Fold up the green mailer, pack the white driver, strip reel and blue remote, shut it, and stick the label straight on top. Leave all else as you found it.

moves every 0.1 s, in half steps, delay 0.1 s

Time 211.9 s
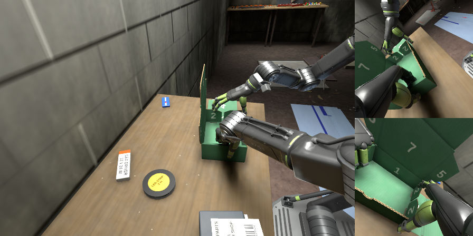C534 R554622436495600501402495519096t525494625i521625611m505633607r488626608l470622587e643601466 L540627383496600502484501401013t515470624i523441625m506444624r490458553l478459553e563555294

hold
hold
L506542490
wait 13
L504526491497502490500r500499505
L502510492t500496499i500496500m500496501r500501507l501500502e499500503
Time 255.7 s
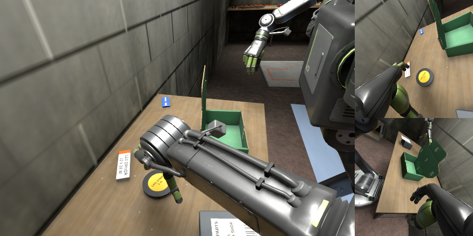C534 R589594486500600501432501426034t515522624i524571625m507572625r490540566l478539560e665506489 L485595333501600500541500409096t515536606i521370607m504370608r487369604l469375583e547538256

hold
hold
hold
hold
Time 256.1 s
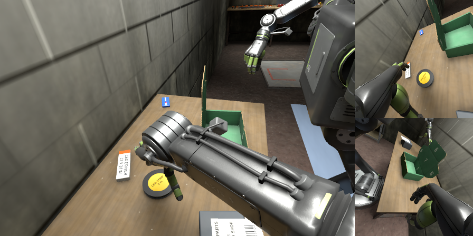C534 R590594487500600500432500427034t515522624i524571625m507572625r490540566l478539560e664507489 L487594334500600500541500409096t515536606i521370607m504370608r487369604l469375583e546538257

hold
hold
hold
L472508531504476498500t500497504i500505504m500505504r500505505l501504505
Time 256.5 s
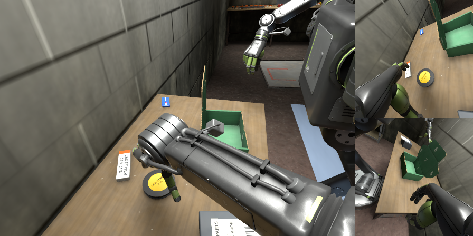C534 R589594486500600500432500426034t515522624i524571625m507572625r490540566l478539560e664507490 L486595333500600500541500409096t515536606i521370607m504370608r487369604l469375583e546538257

L440518562507452496500t500489510i500512510m500512510r500512510l503510511
L428522576509442495500t500488510i500512510m500512510r500512510l502510511
L427522574508442498500t500489507i500512509m500512509r500513509l502511510
L428522573508442498500t500493504i500513509m500513508r500512508l500512509
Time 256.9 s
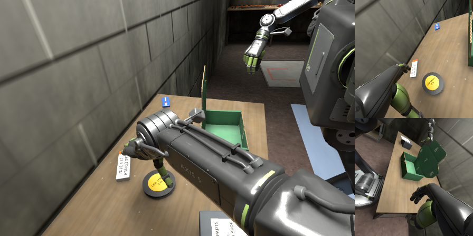C534 R590594486500600500432500426034t515522624i524571625m507572625r490540566l478539560e664507490 L476598344503600505565502424096t515528614i521380615m504379617r487379612l471383592e535539264

L429520575510442497500i500513507m500513506r500512507l500511508
L431518574508442498500t500497502i500513506m500513504r500512504l500510507e432514580
L431520574508440498500t500496502i500512503m500512502r500512502l501509505
L429520575509440500500t500493504i500510502m500512501r500512501l501507504
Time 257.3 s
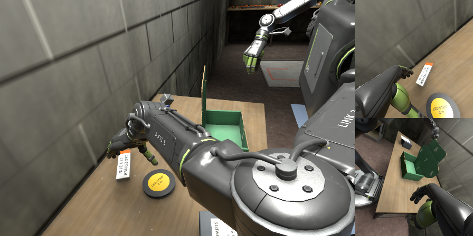C534 R589594486500600500432500426034t515522624i524571625m507572625r490540566l478539560e664507490 L461604361503599512591502459096t515521619i521394624m504394625r488393621l472396602e520543279

L430520572509442500500t500492504i500512500m500512500r500513500l500505503
L436518567508446498500t500488504i500509500m500510500r500511500l500502501
L446516559506452499500t500487503i500503500m500505500r500505500l500507503
L465510540504468500500t500490501i500503499m500503500r500503500l500503501
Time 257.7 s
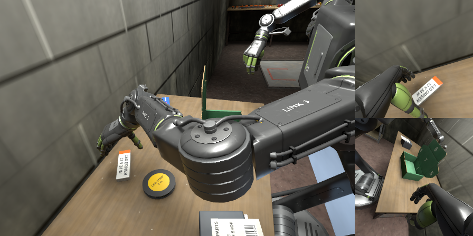C534 R589594487500600500432500426034t515522624i524571625m507572625r490540566l478539560e664507489 L446608377499598519600501501088t515512623i521409626m504409625r488409621l472403606e509549302

L481502519503482501500t500490501i500499500m500500499r500501500
L493498504t500489502i500506500m500504500l500503501e496498518
Lt500497500i500501500m500501500e498494505
L501498497t500499499
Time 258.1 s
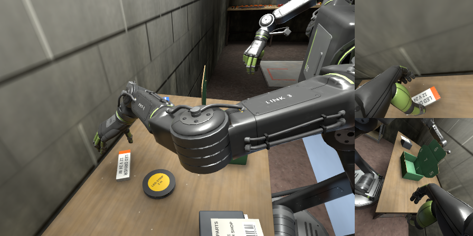C534 R589594487500600500432500426034t515522624i524571625m507572625r490540566l478539560e664506489 L440610383497598520599500517074t515500625i521410625m504411625r488411621l473409609e507551312

Lt500503499m500499500
Lt500499499m500499500
L502506499t500490500i500505500m500502500
L505540493t500497500i500499500m500499500
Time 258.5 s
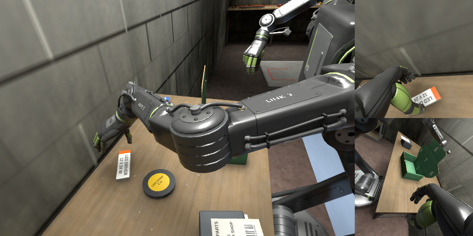C534 R589594487500600500432500426034t515522624i524571625m507572625r490540566l478539560e664506490 L440610383496598520599500517070t515497625i521412625m504412625r488411621l473412609e507550312

L508576489i500499500
L509584488
L507568492
L503548494e503518510
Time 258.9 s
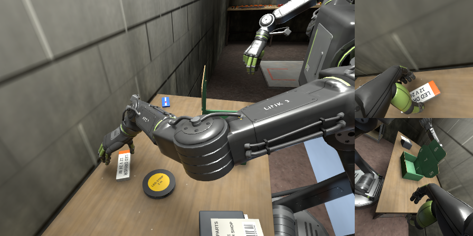C534 R589594487500600500432500426034t515522624i524571625m507572625r490540566l478539560e664506490 L441623382497598520599500517067t515494625i521412625m504412625r488411621l473412609e508557313

L503534496
L501524497
L504522498
L501514497
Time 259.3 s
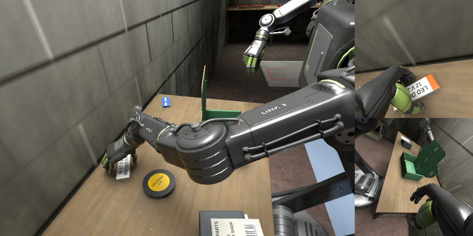C534 R589594487500600500432500426034t515522624i524571625m507572625r490540566l478539560e664507489 L442633382496598520599500517067t515494625i521412625m504412625r488411622l473412609e509561315

L503512496
hold
Lm500499501
hold
Lm500499502
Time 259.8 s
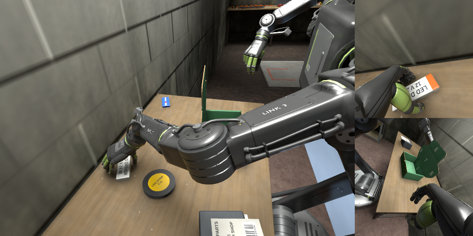C534 R590594487500600500432500426034t515522624i524571625m507572625r490540566l478539560e664507490 L441633382495598520599502517067t515494625i521412625m504413624r488412621l473412609e509561315

hold
L504508498
L504504498m499498502
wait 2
Lm500497501
hold
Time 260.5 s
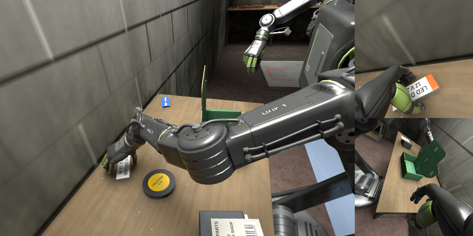C534 R589594487500600500432500426034t515522624i524571625m507572625r490540566l478539560e664507490 L441633382495598520599502517067t515494625i521412625m504413626r488411621l473412609e509561315

Lt500496500i500505500m500504500r500505500l500503500
Lm500505500l500503500
Li500505500r500505500l500502500
Lt500496500i500505500m500505500r500505500l499498499
Lt500496500i500505500m500505500r500505500l499497498
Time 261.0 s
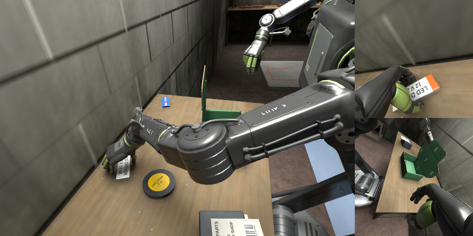C534 R589594487500600500432500426034t515522624i524571625m507572625r490540566l478539560e664507490 L441633382495598520599501517060t515491625i521417625m504414625r488416621l474418611e509561315

Lt500496500i500505500r500505500l499496498
Lt500496500i500505500m500500501r500505500l499492498
Lt500496500i500505500m500499500r500505500
Lt500496500i500505500r500505500
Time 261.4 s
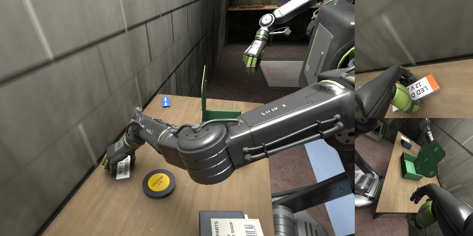C534 R589594487500600500432500426034t515522624i524571625m507572625r490540566l478539560e664507490 L441633382495598520599501517053t515487625i521423625m504415625r488423622l473414610e509561315

Lt500496500i500505500r500505500
Lt500500499i500501500r500501500
Lt500492499i500504499m500502500
Lt501483497i500508498m500505500r500499500
Lt502478496i500511498m500506500
Lm500506500r500503500
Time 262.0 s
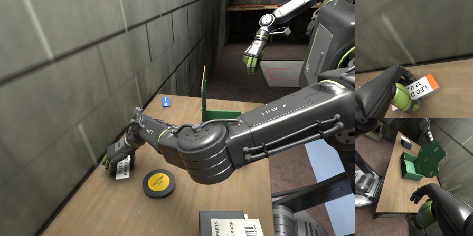C534 R589594487500600500432500426034t515522624i524571625m507572625r490540566l478539560e664507490 L441633382495598520599501517048t515483624i521426625m504414625r488426621l472410609e509561315

Lt501480496i499514497m500506500
Lt501480496i499516497
Lm500502500r500504499
hold
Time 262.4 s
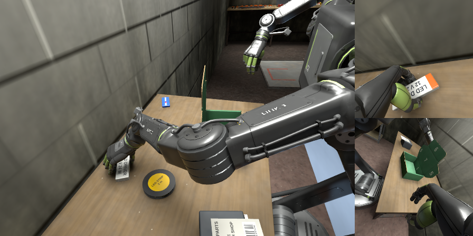C534 R589594487500600500432500426034t515522624i524571625m507572625r490540566l478539560e664507490 L441633382495598520599501517043t515481624i521426625m504420625r488425621l472410609e509561315

hold
L505502497
L505500497
L503494496
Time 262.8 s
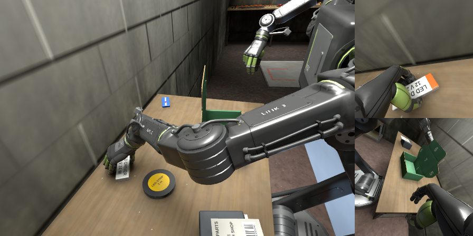C534 R589594487500600500432500426034t515522624i524571625m507572625r490540566l478539560e664507490 L442633382496598520599501517043t515481624i521426626m504420624r488425621l472410609e509561315

L503488496
L501478497i499515497m500502500r500503500
L501466497
L504444495
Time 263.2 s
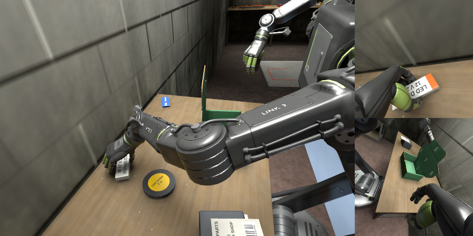C534 R589594487500600500432500426034t515522624i524571625m507572625r490540566l478539560e664507489 L442631381496598520599500517043t515481624i521426626m504421624r488425621l472410609e509560314

L508422493e494460476
L514416483e496458468
L522420477e501460461
L523428471e505464459
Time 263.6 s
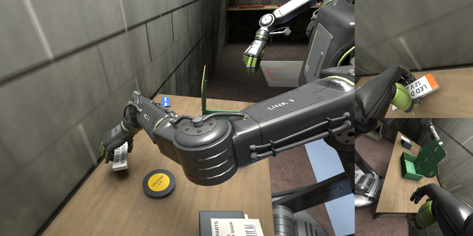C534 R589594487500600500432500426034t515522624i524571625m507572625r490540566l478539560e664507489 L444615379496598520599501517042t515481624i520426626m504422624r487425622l472410609e508553309

L523440471
L518458479
L512478489
L504490495
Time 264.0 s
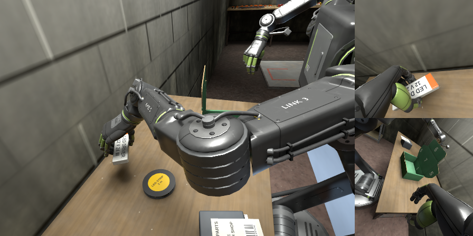C534 R589594486500600500432500426034t515522624i524571625m507572625r490540566l478539560e664507490 L448604374496598520599501517042t515481624i520426626m504422624r487425622l472410609e510547300

hold
hold
hold
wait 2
L503496496
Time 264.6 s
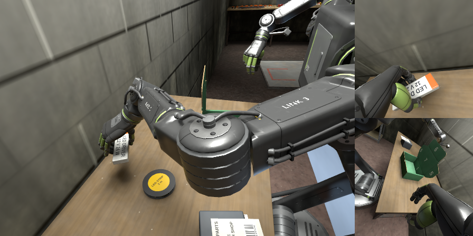C534 R589594487500600500432500426034t515522624i524571625m507572625r490540566l478539560e664507490 L448603374496598520599500517042t515481624i520426626m504422624r487425622l472410609e510547300

hold
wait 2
B499499504
B497497516
B493494533
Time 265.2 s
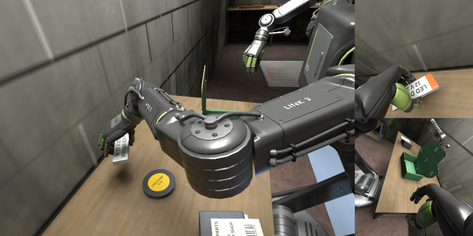C534 R588594486500600500433500426034t515522624i524571625m507572625r490540566l478539560e664507490 L449603372496598520598500518042t515481624i520426626m504422624r487425622l472410609e510547299

B490491548
B488489558
B487488565
B487488566
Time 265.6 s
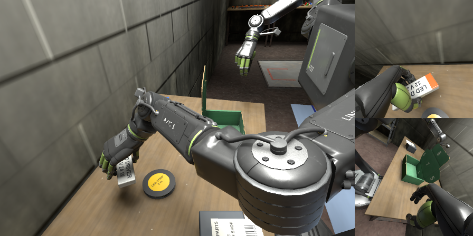C534 R577594484500600500445500416034t515522624i524571625m507572625r490540566l478539560e653506497 L457603350493598519595500533042t515481624i520426626m504422624r487425622l472410609e526546288

B488488563
B489490555
B492492543
B495495526
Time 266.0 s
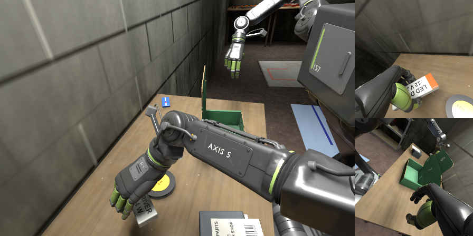C534 R564594479500600500461500408034t515522624i524571625m507572625r490540566l478539560e635507506 L470603325490598518587500549042t515481624i520426626m504422624r487425622l472410609e551547276

hold
hold
hold
hold
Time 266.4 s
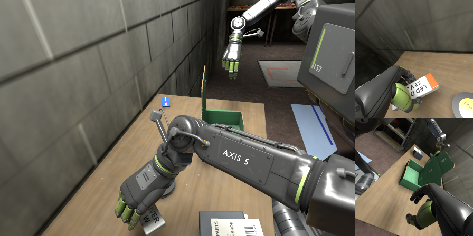C534 R562594477500600500464500407034t515522624i524571625m507572625r490540566l478539560e631507508 L472603321489598518586500552042t515481624i520426626m504422624r487425622l472410609e557547274

hold
L510496501500504500500t501481496r500504499
L541496512500524500500
L574498523500546500500
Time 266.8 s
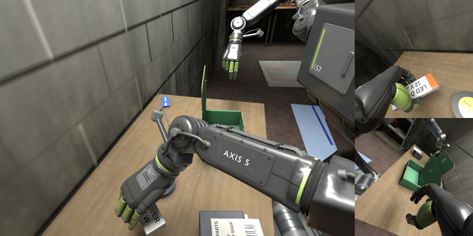C534 R562594478500600500464500407034t515522624i524571625m507572625r490540566l478539560e631507508 L474603322490598518588500548042t515481624i520426626m504422624r487425622l472410609e557547274

L590496526500556500500
L592496527502560499500
L591496530502560499500e553488460
L592498532500560500500e548486467
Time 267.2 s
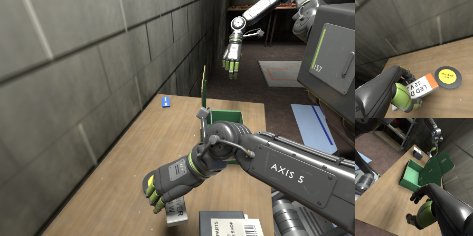C534 R563594477500600500464500407034t515522624i524571625m507572625r490540566l478539560e631507508 L493603328498598520600500508042t515481624i520426626m504422624r487425621l472410609e569546263

L591498533500560500500e544484472
L590496531501558497500
L591496530501558497500
L592496532502560499500
